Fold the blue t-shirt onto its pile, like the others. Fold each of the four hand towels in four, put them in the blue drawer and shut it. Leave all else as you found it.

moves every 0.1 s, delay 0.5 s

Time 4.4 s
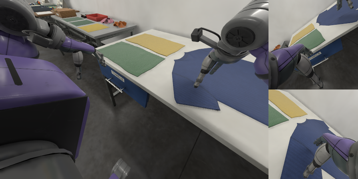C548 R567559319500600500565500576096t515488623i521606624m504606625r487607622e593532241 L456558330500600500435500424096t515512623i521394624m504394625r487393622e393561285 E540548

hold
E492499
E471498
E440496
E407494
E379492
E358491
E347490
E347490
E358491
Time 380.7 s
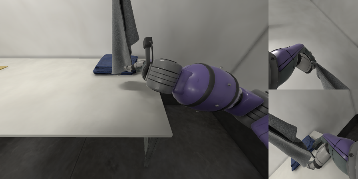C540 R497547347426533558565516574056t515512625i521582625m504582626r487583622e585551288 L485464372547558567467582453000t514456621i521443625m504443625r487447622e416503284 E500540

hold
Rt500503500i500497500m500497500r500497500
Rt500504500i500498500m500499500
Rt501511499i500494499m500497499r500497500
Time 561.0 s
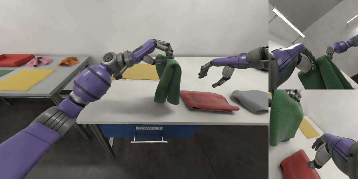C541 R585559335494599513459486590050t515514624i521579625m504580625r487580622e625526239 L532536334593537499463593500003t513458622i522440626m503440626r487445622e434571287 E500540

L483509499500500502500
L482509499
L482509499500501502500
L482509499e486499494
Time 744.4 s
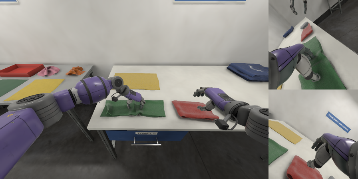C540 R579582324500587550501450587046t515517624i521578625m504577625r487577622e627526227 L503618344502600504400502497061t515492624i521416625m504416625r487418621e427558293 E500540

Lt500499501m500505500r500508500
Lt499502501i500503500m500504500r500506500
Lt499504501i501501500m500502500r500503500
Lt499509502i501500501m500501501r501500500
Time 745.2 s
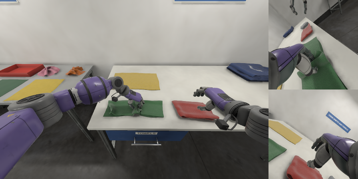C540 R579582324500587550501450587046t515517624i521578625m504577625r487577622e627526227 L503618344502600504400502497025t516469623i520430625m504429624r487430622e427558293 E500540

Lt502481494i500511497r500502500
Li499510498m501505499
Lt501486495m501505499r500503500
L499502500500500500500i499510498
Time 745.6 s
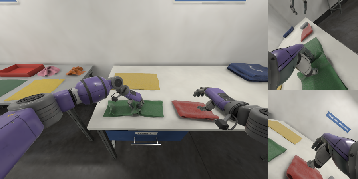C540 R579582324500587550501450587046t515517624i521578625m504577625r487577622e627526227 L503618344502600504400502497025t516470623i521431625m504429625r487432622e427558293 E500540

Lm500505499r500503500
Lt501486495i500510497
Lt501485495i500510497r500503500
Lm500504499
Li500511497
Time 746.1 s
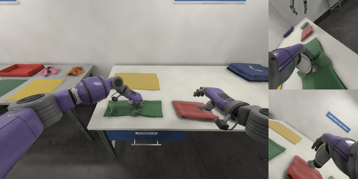C540 R579582324500587550501450587046t515517624i521578625m504577625r487577622e627526227 L503618344502600504400502497014t517463622i521435624m504433624r487434622e427558293 E500540

Lm500505499
hold
Lt500485494r501502499
hold
hold
Lr500502500
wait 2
L500494500i499512497
L500486500e497490503
L501481500t501484494m500505499
R500500500 L501480500
L501480500r500502499
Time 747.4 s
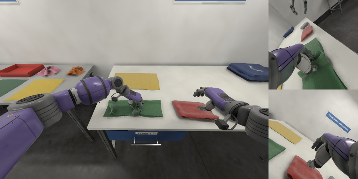C540 R579582324500587550501450587046t515517624i521578625m504577625r487577622e627526227 L503618344502600504400502497012t517462622i521435625m504435624r487437622e427558293 E500540

L501481500i500512496
L501481500t501483493
L502480500
L505478500
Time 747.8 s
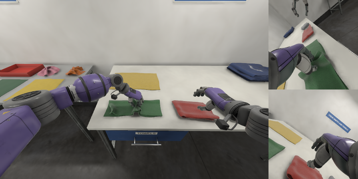C541 R579581324500587550501450587046t515517624i521578625m504577625r487577622e627525227 L503612344502600504400502497012t517463623i521436625m504435624r487437622e426554294 E500540

L509475500
L511473500e505483505
L512473500
L511474500
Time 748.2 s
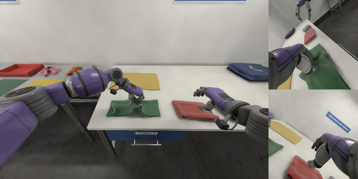C541 R579581324500587550501450587046t515517624i521578625m504577625r487577622e627525227 L503604344502600504400502497012t517463623i521436625m504436625r487438622e425551294 E500540

L511474500
L511473500
L512474499m501505498
L516477500500500499500
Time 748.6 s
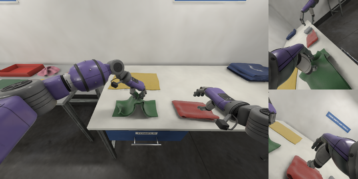C541 R579581324500587550501450587046t515517624i521578625m504577625r487577622e627525227 L507593344502600504400502497012t517463623i521436625m504436625r487438622e427544296 E500540

L521481500500500498500
L522483500500500498500
L523483500500500498500e517490504
L523482500500500497500e517489504
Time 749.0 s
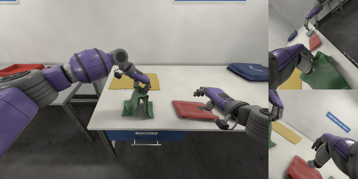C541 R579581324500587550501450587046t515517624i521578625m504577625r487577622e627525227 L512582344502600504400502497012t517463623i521436625m504436625r487438622e431539298 E500540

L523482500500500497500e517489503
L523482500500500497500e519492503
L521484500e518493502
L513491500500500499500
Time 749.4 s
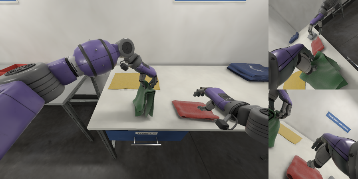C541 R579581324500587550501450587046t515517624i521578625m504577625r487577622e627525227 L521574344504600504400504497012t517463623i521436625m504436625r487438621e438535300 E500540

L505496500
L500499500500500499500
hold
hold
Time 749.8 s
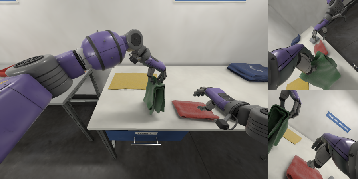C540 R579581324500587550501450587046t515517624i521578625m504577625r487577622e627525227 L531566344508600504400508497012t517462622i521436625m504436625r487438621e445532301 E500540

hold
hold
L501504500500501499500
L503509500500502497500
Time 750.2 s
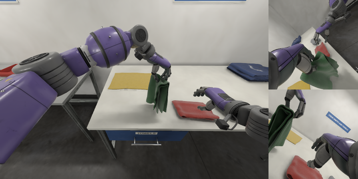C541 R579581324500587550501450587046t515517624i521578625m504577625r487577622e627525227 L533564344509600504400509497012t517462622i521436625m504436625r487438621e447531301 E500540

L505511500500503496500
L503511500500503496500
L495511500
L486512500500500498500t500484494
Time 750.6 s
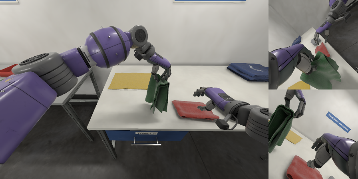C541 R579581324500587550501450587046t515517624i521578625m504577625r487577622e627525227 L533564344509600504400509497012t517462622i521436625m504436625r487438621e446531301 E500540

L481512500
L480512500500500498500
L481512500
L481513500500500498500e482507496
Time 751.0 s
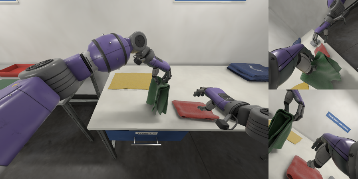C541 R579581324500587550501450587046t515517624i521578625m504577625r487577622e626525227 L534569344514599503401514501011t517462622i521436625m504436625r487438621e446537301 E500540

L479513500500500498500
L477513500500500497500
L476512500500501497500
L476512500499501497500m500505498
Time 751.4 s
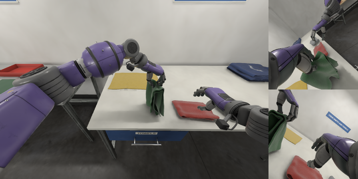C541 R579581324500587550501450587046t515517624i521578625m504577625r487577622e627525227 L527574344517599504401517501011t517462622i521436625m504435625r487438621e438541300 E500540

L477512501499500497500
L477513500500500497500
L476514500500500496500
L475514500500500496500
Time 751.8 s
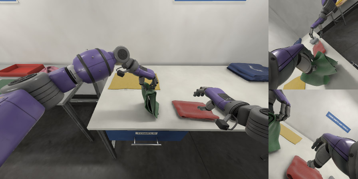C541 R579581324500587550501450587046t515517624i521578625m504577625r487577622e627525227 L518580344520598504402520501011t517462622i521436625m504435625r487438621e429546297 E500540

L476514500500500496500
L477514500500500496500e485508490
L476515500500500496500
L475514501500500496500
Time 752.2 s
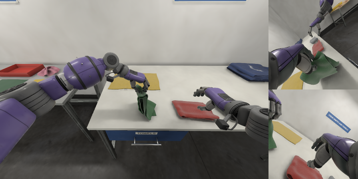C541 R579581324500587550501450587046t515517624i521578625m504577625r487577622e627525227 L508585344524597503403524502011t517461622i521435625m504435625r487438621e421551292 E500540

L476514500499500496500
L476514500500501496500
L476515500500501495500
L476514501500500495500
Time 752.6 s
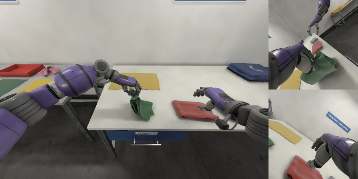C541 R579581324500587550501450587046t515517624i521578625m504577625r487577622e627525227 L498591344530595504405530502011t517461622i521435625m504435625r487438621e414556288 E500540

L476515500500500495500
L476515500500500495500
L478514500499500496500
L479512501500500496500i499513496e496503495
